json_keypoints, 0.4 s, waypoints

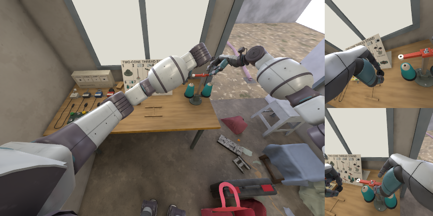R 857 -165 294, -17 62 -76, 97 24 -2, 20, tips 21 30 153, 23 86 154, 8 54 91. L 761 12 264, -1 1 -100, -77 -64 1, 11, tips 22 -37 153, 24 -80 155, 9 -56 78. Base. Camera 117 15 753, 61 13 -78, 20 -98 0
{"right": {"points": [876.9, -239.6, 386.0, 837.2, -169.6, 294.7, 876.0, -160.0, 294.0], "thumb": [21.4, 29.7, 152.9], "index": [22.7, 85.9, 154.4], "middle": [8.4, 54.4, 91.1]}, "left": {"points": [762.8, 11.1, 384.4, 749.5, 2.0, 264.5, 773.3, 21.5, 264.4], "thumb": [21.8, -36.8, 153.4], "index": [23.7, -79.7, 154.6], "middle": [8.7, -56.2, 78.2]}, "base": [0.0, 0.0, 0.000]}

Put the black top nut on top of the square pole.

{"right": {"points": [884.8, -265.8, 410.5, 844.9, -195.9, 319.2, 884.2, -186.1, 318.5], "thumb": [21.6, 29.5, 152.9], "index": [22.6, 85.7, 154.3], "middle": [8.4, 54.5, 92.2]}, "left": {"points": [762.7, 11.0, 384.1, 753.6, 5.3, 264.2, 769.0, 18.0, 264.1], "thumb": [22.7, -46.1, 151.3], "index": [25.0, -70.3, 152.0], "middle": [8.7, -55.6, 78.9]}, "base": [0.0, 0.1, 0.000]}
